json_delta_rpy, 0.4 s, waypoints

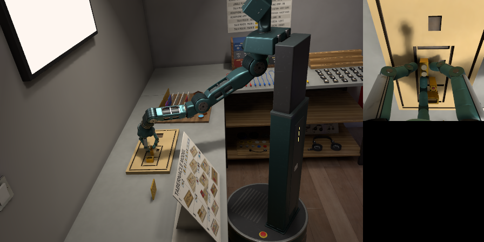R 501 453 45, 3 -2 -100, -100 -3 -2, 31, tips 0 -24 153, 21 12 153, -20 11 152. Base. Camera -633 1379 992, 60 -64 -48, -77 -63 -11

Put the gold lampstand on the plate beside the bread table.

{"arm": {"position": {"x": 0.3, "y": -2.0, "z": 16.0}, "grip": 0.14, "thumb": {"thumb_x": 0.0, "thumb_y": 4.0, "thumb_z": -1.0}, "index": {"index_x": -5.5, "index_y": -3.3, "index_z": -2.5}, "middle": {"middle_x": 4.1, "middle_y": -2.5, "middle_z": -1.1}}}
